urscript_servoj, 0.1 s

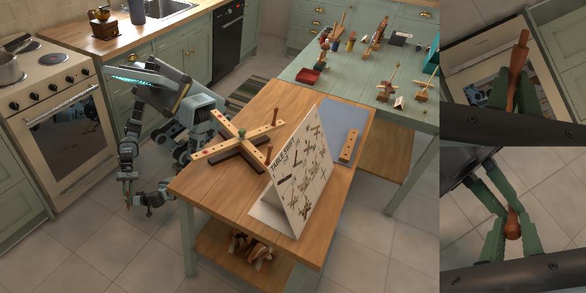R joints 75 -4 -52 85 18 -58 -28, 605 152 367, 45 57 -69, 89 -25 38, 20. L joints 57 5 10 89 64 -80 64, 620 175 344, 39 -80 -45, 81 7 58, 13. Torso joints 7. Base. Camera 988 1223 1661, -54 -52 -67, -71 70 3
servoj([1.3119, -0.0613, -0.9006, 1.4866, 0.3092, -1.0128, -0.4961]) # right
rq_move(208) # right
servoj([0.9868, 0.0868, 0.1741, 1.5506, 1.1214, -1.3959, 1.1200]) # left
rq_move(225) # left
set_torso([0.007])
set_base([0.000, 0.000, 0.0000])

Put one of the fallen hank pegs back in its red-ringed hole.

rq_move(212) # right
rq_move(172) # left
set_base([0.000, 0.000, -0.0001])
